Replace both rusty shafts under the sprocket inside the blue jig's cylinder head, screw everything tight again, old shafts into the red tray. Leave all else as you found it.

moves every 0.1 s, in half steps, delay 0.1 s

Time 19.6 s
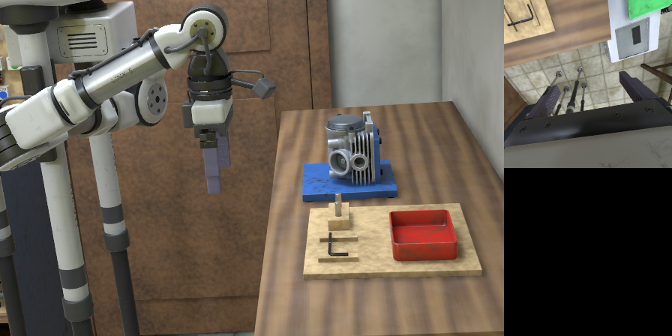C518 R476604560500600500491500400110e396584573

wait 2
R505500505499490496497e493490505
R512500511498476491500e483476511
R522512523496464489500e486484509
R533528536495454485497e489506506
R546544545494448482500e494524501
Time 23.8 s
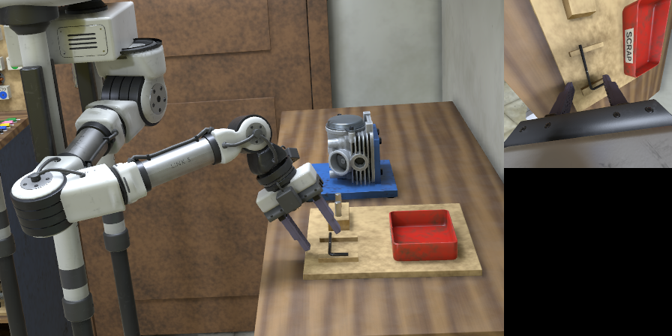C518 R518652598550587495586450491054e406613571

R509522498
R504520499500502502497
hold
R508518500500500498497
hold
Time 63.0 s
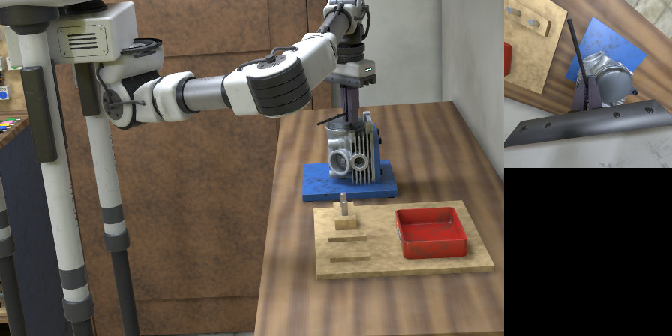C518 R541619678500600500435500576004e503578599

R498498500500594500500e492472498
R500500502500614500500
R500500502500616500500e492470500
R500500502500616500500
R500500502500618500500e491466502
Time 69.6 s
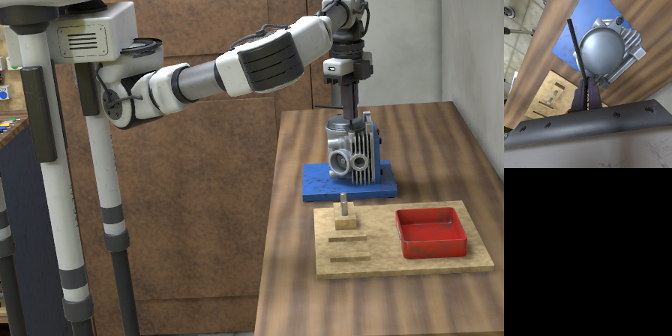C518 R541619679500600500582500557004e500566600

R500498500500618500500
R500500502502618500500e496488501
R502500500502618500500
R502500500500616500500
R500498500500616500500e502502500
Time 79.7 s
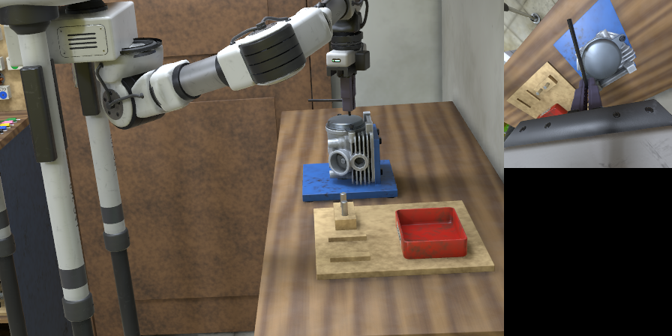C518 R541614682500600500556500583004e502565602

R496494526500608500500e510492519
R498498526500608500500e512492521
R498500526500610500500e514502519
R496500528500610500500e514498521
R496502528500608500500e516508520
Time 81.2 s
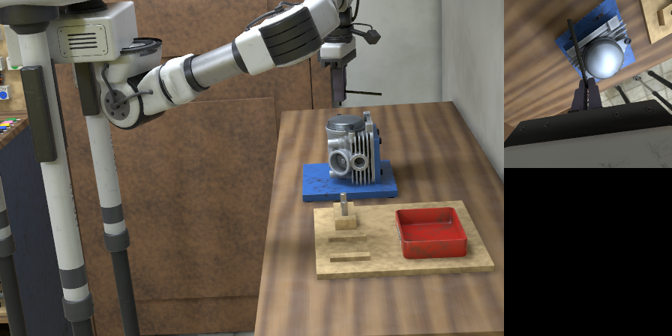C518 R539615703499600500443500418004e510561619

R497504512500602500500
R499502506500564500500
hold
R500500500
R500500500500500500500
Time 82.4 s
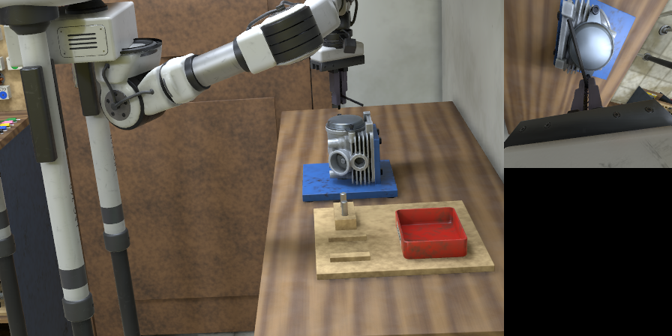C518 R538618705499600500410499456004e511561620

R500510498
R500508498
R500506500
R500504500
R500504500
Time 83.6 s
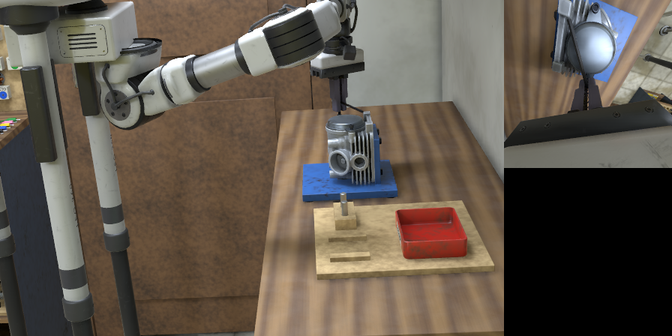C518 R538621704499600499410499456004e511562620

hold
hold
R503498497502500500500
R511496480511500505500
R519494461519500508500
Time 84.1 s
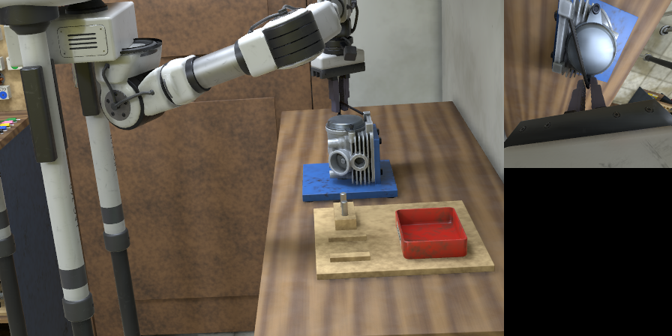C518 R539621703498600503410499456011e511564617

R524494444513500507500e475518443
R528494438
R526498444
R522502454500500500500
R514502472
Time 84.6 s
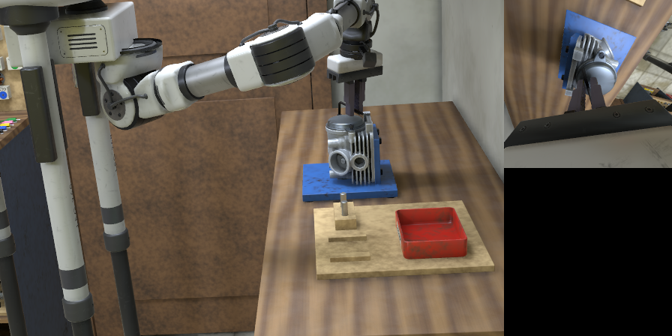C518 R546620688495599509410500456011e505568605

hold
R500500500
hold
R500500500500500500489
R500500500
hold
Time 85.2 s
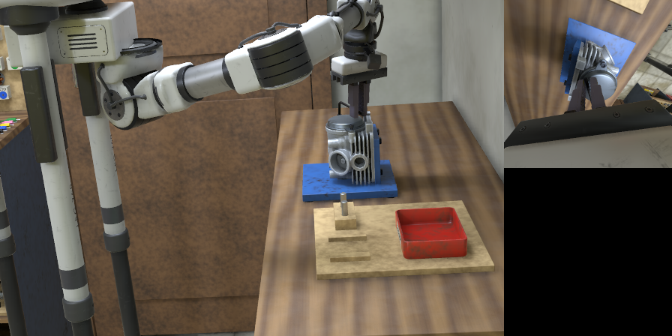C518 R546620687495600509410500456011e505568605

hold
R502500500500498500500
R507496506497488497500
R514494509491474496500
R517496514493468496500
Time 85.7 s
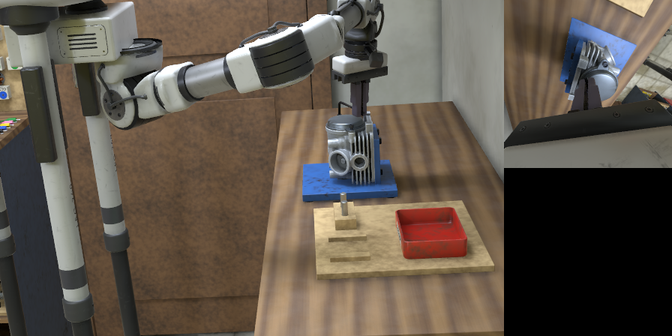C518 R547619688496600506413500451004e505568606

R519500514498464498500e514502521
R523502517502462498500
R522504519504462499500
R522504521504462499500
R520504521502462498500
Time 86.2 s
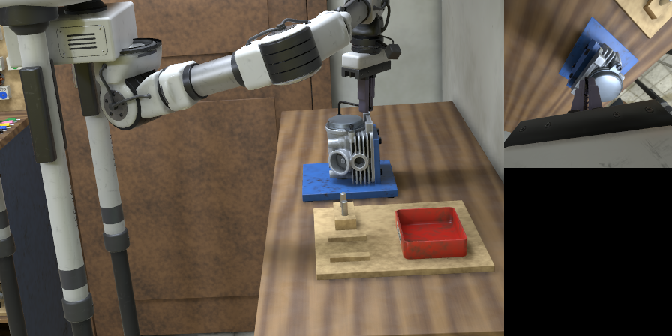C518 R552619691495600502431499428004e509568612

R518502522502462498500
R514504519502466500500
R508506510505482505500
R502508498507500508500e501508496
R499506496
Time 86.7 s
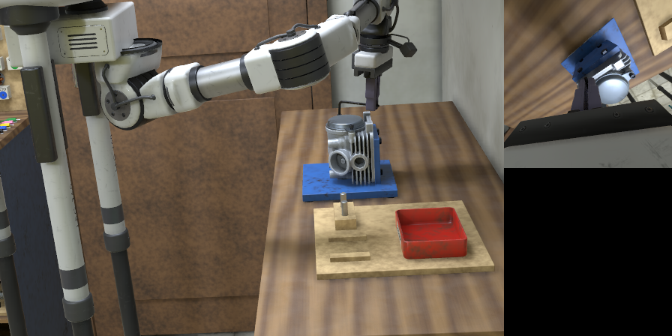C518 R555620695491600505451500413004e513572617

R500502498500502502500
hold
hold
R500500500500500498510
R500500500500500498507
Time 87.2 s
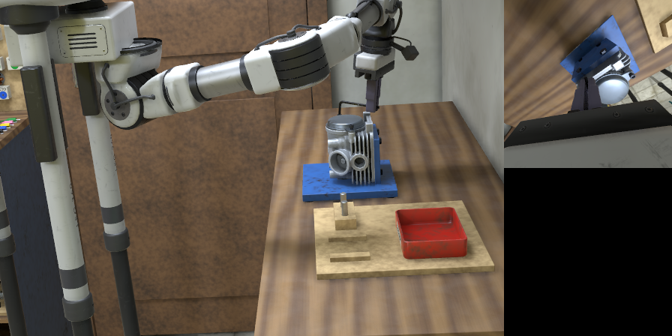C518 R555620695490599505450499414004e513572617

hold
hold
hold
hold
R496500501
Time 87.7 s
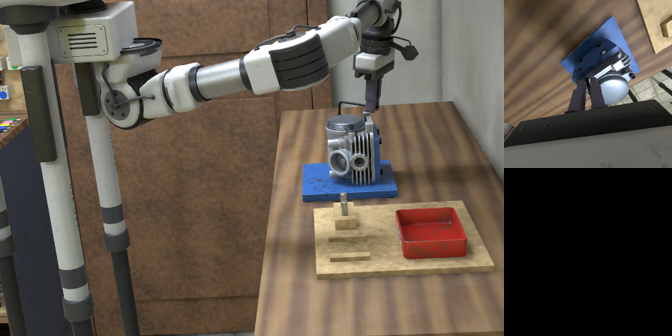C518 R555620695491599505450500414011e513572617

R481498510500502500500
R463496521500504500500
R449500530
R444504533
R446506531e501492506
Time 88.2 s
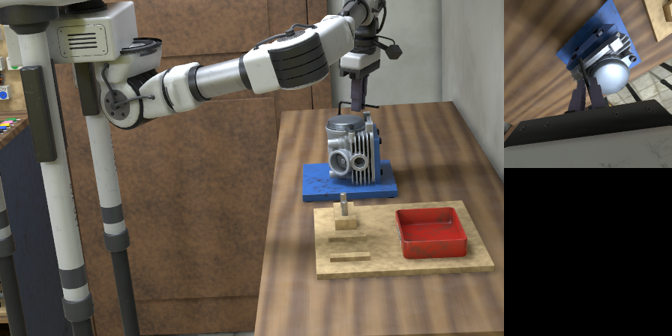C518 R545620701491599505448500414011e513571617

R455506527
R474504517
R490500506
hold
R500500500
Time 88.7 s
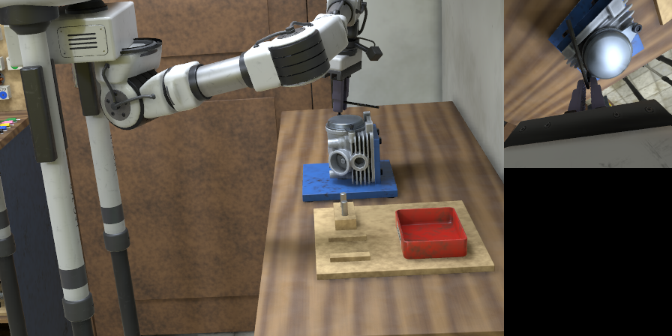C518 R538621704491599505448500414011e513570618

R500500500500500500489
hold
hold
hold
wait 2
R500500500498494498500
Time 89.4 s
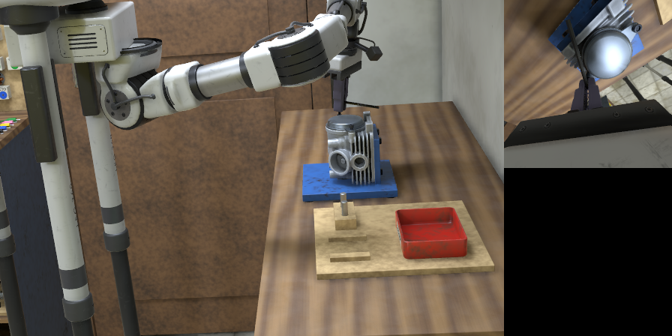C518 R538621704491599505448500414004e513570618

R500502500496454489500
R500502502494412482500e506500511
R500502502497394487500
R500502500499390496500e506520501
R500502500500390500500
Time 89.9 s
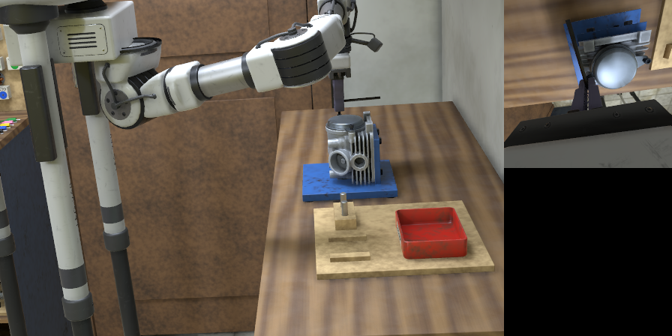C518 R538621705500600500520500402004e514573619

R500502500500390500500e505522503
R500502500500390500500
R502502500500390502500e505522503
R502502500500390502500e502514498
R502502500502390500500e497488497
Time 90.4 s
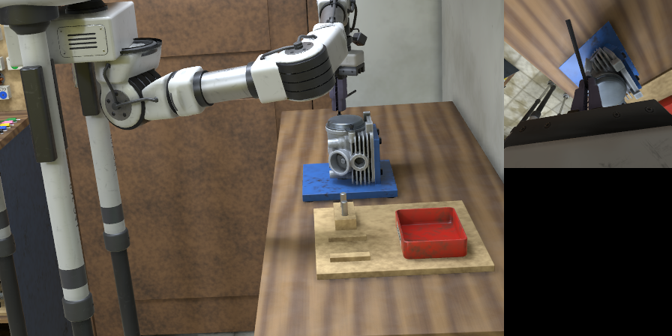C518 R538621705499600499591500458004e516577620

R502502500502390500500
R502502498500390500500e502510500
R502502500500388500500e502504502
R502502500500388500500e497486497
R502502500500390500500e498490500
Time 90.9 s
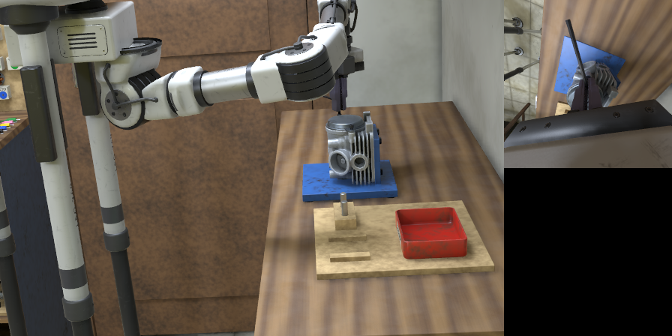C518 R538621705499600500576501565004e515577620

R502502498500390500500
R502502500500390500500e502510500
R502502500502390500500e497488497
R502502500502390500500e497492495
R502502500500390500500
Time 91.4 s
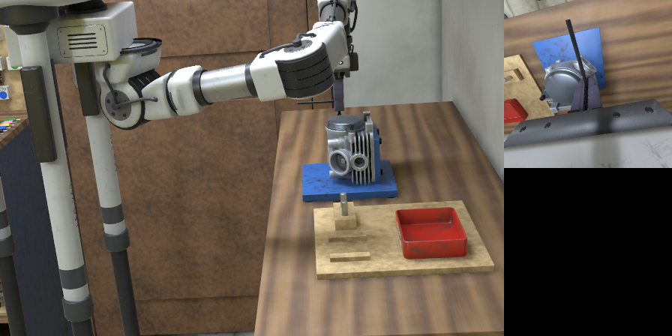C518 R538621705499600500483500599004e515576620

R502502500500388500500e504520501
R502502500500396500500
R502502500500436500500
R502502500500478500500
hold
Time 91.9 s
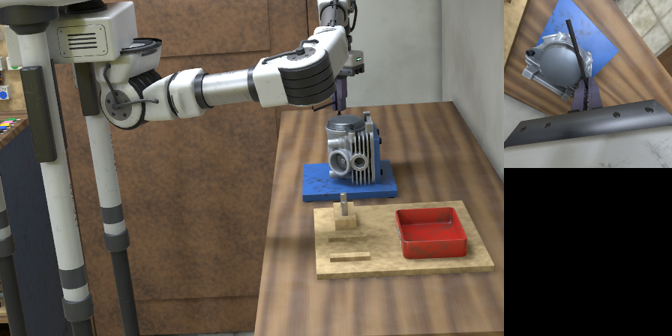C518 R538621705499600499423500564004e516580621

hold
R500494500
R500490500502508500500e497486497
R500490500500548498500e489452494
R500496500500594500500e487442495
R500498502500614500500
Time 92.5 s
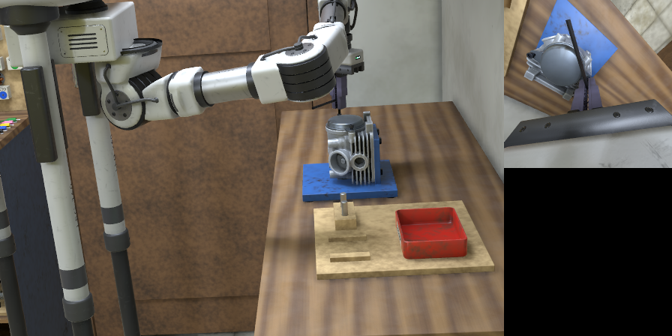C518 R538619705500600499434500575004e515576620

R500500502500616500500e491470496
R500500500500618500500
R500500500500618500500
R500500500500618500500
R500500500498618500500e492474500
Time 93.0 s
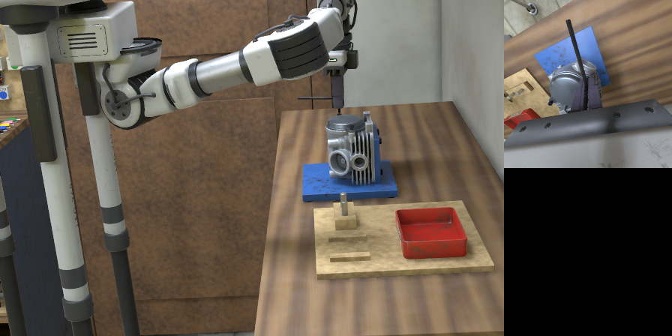C518 R538619705499600500535500594004e513567620

R500500500498618500500
R500500500500616500500
R500500500500616500500e498494500
R500500500500618500500e502508498
R500500500500618500500
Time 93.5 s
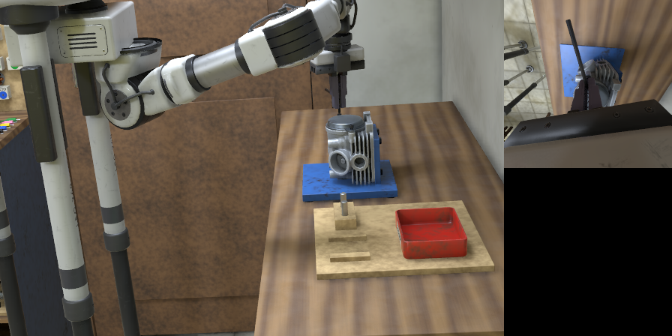C518 R538619705499600500599501511004e511562620

R500500500500618500500e500502500
R500500500498618500500
R500500500498618500500e498492502
R500500500500618498500e500502498
R500500500500618498500
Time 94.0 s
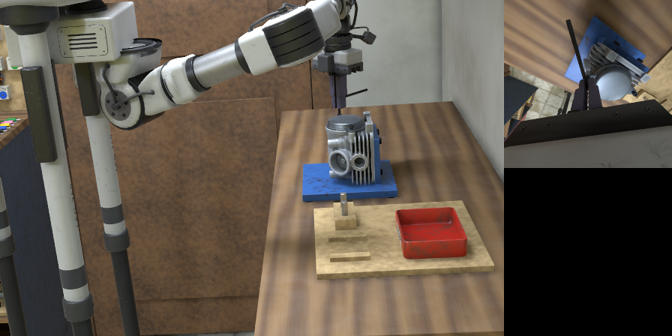C518 R538619705499600499545500411004e511562620

R500500500500618500500e502506498
R500500500500618500500
R500500500500616500500e502508498
R498500498500616500500
R500500500500618500500
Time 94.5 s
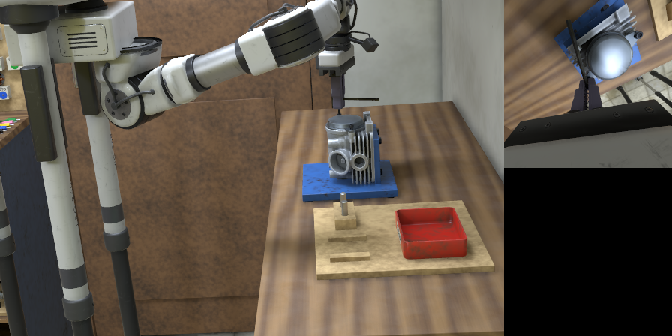C518 R538619705499600500441499419004e511562620

R500500500498610500500
R500502500498568500500
R500504500500526500500
R500506500
R500508500
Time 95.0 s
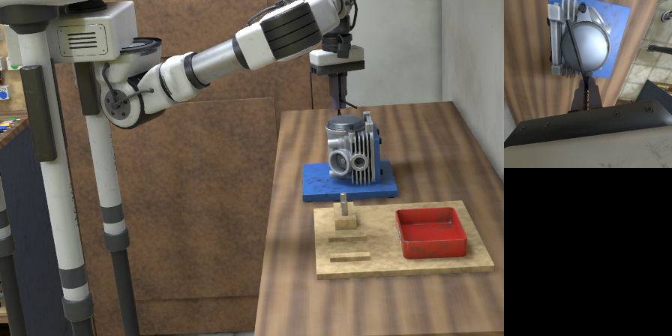C518 R538620705499600500404499471004e510559620

hold
hold
hold
R500502500500450500500
R500502500502400500500e509530496
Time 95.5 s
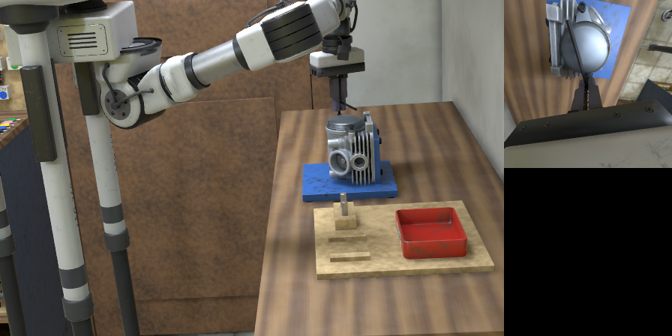C518 R538621704499600499406499467004e511561620

R500502500502382500500
R502502500500382500500e511534498
R502502500500382500500
R502502500500380500500e508530500
R502502500502380500500
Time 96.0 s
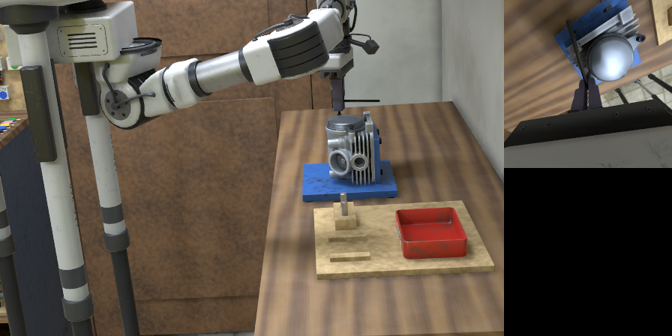C518 R538621705500600499475499403004e513568619

R502502500500382500500e507524504
R502502500500382500500
R502502502500380500500e507526504
R502500500500380500500
R502500500500382500500e505522503
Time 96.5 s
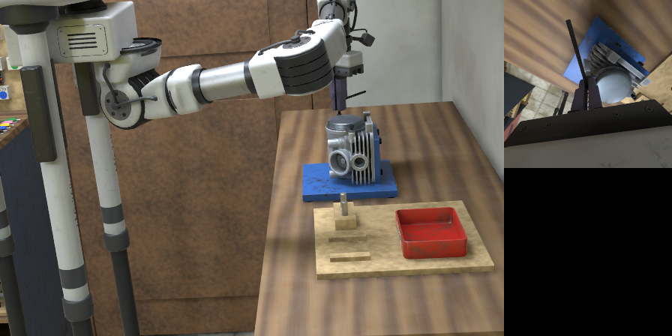C518 R538621705500600499582500443004e516577620

R502500500502382500500e498498498
R502500502502382500500e497486497
R500500500500382500500
R500500500500382500500e503514503
R500500500502382500500e497490497
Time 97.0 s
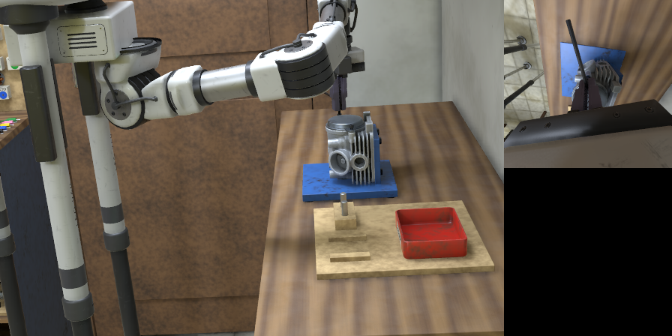C518 R538621705499600499588501548004e516578620

R500500500502382500500e497488497
R500500500500382500500
R500500500500380500500e503508505
R500500500500380500500e497486497
R500500500502382500500e498492500
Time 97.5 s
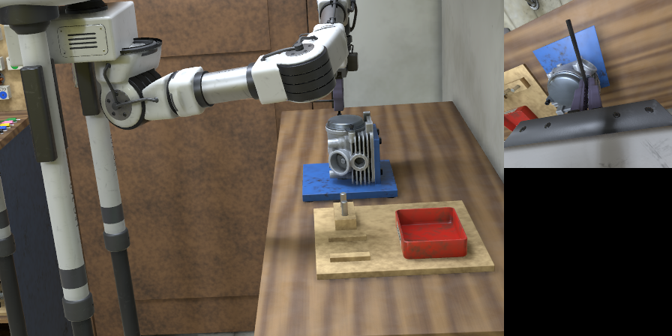C518 R538621705499600499507501600004e516578620

R500500500500382500500
R500500500500390500500e504520501
R500494500500432500500
R500488500500484500500
R500490500500544500500e498484502
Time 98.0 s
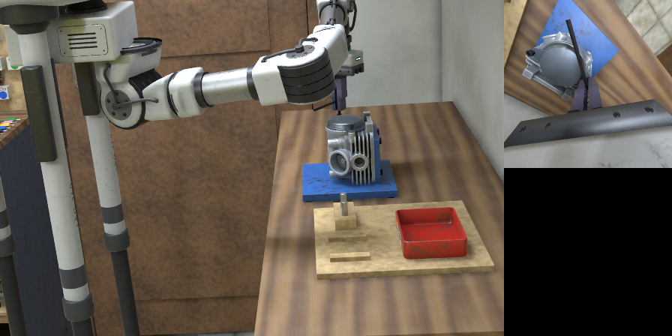C518 R538620705500600499422500563004e516579620

R500496500500592500500e495478497
R500500500500614500500
R500500500500616500500e494474499
R500500502500616500500
R500500500500618500500e492472498
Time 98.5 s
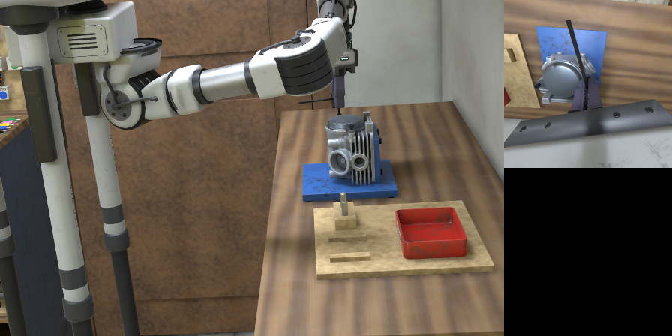C518 R538619705500600499500501600004e514572620

R500500500500618500500
R502500500500618500500e492470500
R502500502500618500500e496482501
R500500500500618500500
R500500500500618500500e492476500
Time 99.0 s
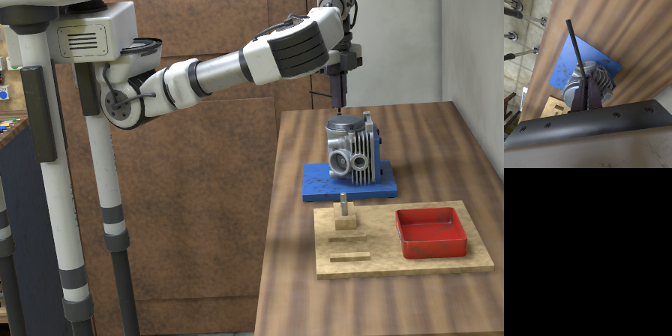C518 R538619705499600500584501555004e513567620

R500500500498618500500
R500500500498616500500
R500500500500616498500e498496498
R500500500500618498500
R500500498500618500500e502508498
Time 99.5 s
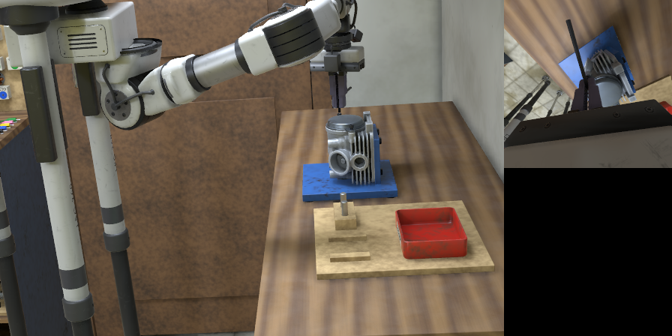C518 R538619705500600500581500441004e511562620

R500498500500618500500
R500500500500618500500
R500500500500618500500e498500498
R500500498500618500500e503514495
R500500498500618500500
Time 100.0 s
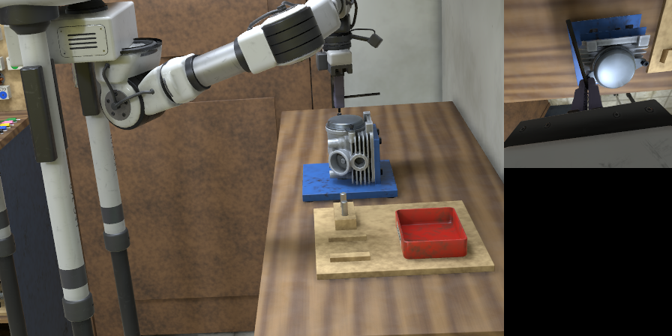C518 R538619705499600500484500401004e511563620

R500500500500618498500e500500500
R498500502498616498500
R498500500500608500500
R500502500500570500500
R500504500
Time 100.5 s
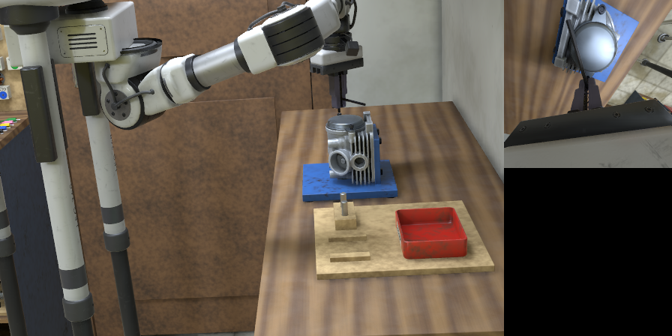C518 R538619705500600500410499457004e511561620

R500508500
R500508500500500500500
R500506500
hold
hold
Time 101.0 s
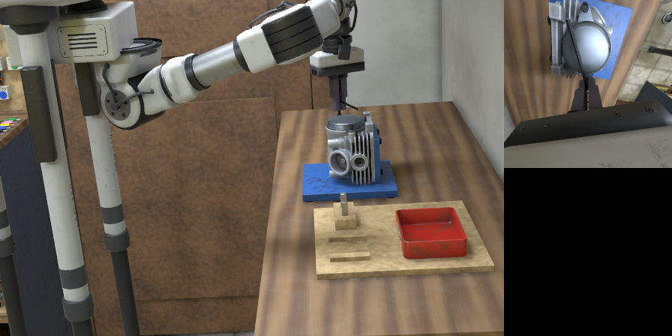C518 R538620704500600500405499468004e511561620

R500502500500450500500
R502502500500402500500e511530498
R502502500500384502500
R502502500502382500500e509530498
R502502500502382500500
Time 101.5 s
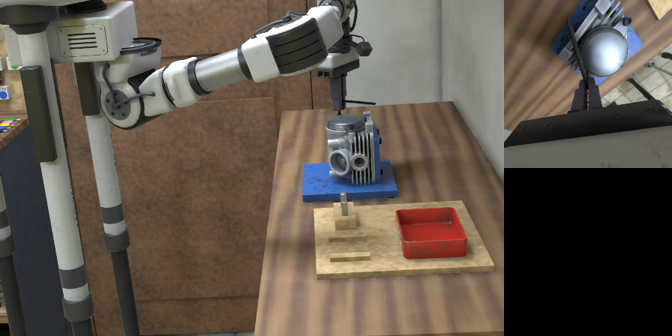C518 R538620705499600499447499415004e513566620

R502500500500382500500
R502500500500382500500e508528502
R502500500500382500500
R502500500500382500500e506524501
R502500502500382500500
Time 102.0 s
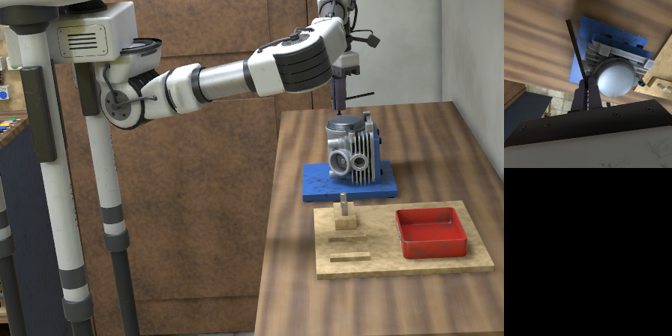C518 R538620705499600499561500421004e515575620

R502500502502382500500e505522503
R502500502502382500500e499500496
R502500500502382500500e497488497
R502500500500382498500
R502500500500382498500e503514503
